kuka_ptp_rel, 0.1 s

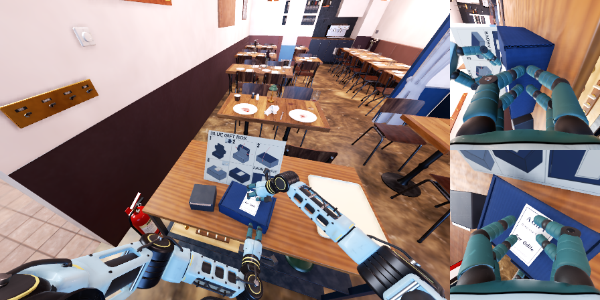R joints 41 23 -55 77 57 -61 117, 550 -47 110, 23 44 -87, 22 -89 -39, 27, tips 19 -22 131, 19 21 131, -19 27 132, -19 -21 131. L joints 31 3 -105 72 -41 -79 113, 417 -64 55, 94 -9 -34, -34 3 -94, 0, tips 19 10 131, 19 -7 130, -19 -10 132, -19 9 131. Torso joints 813. Base. Camera 136 15 741, 74 13 -66, 18 -98 0

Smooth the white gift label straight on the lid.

R: PTP_REL {A1 -0.79, A2 1.88, A3 0.38, A4 1.70, A5 0.64, A6 0.06, A7 -0.29}
R: GRIP(27.0)
R: SET_middle({middle_x 0.0, middle_y -2.3, middle_z -0.7})
L: GRIP(3.2)
